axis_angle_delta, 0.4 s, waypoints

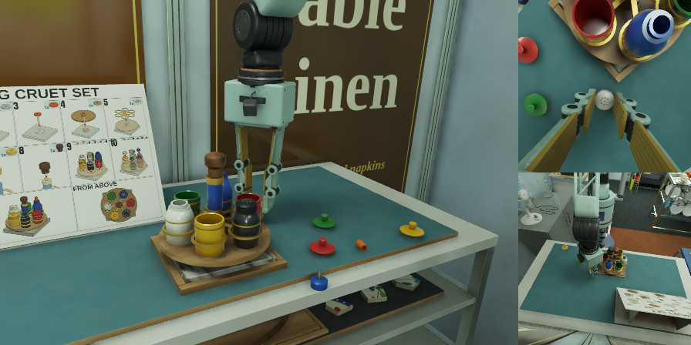R 866 78 63, 0 0 -100, 77 64 0, 33. Camera 174 451 381, 83 -45 -32, -47 -88 3

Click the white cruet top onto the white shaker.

position: -0.8 1.6 9.6; rotation: -0.18 0.98 -0.01 0.2; gripper: 2.8
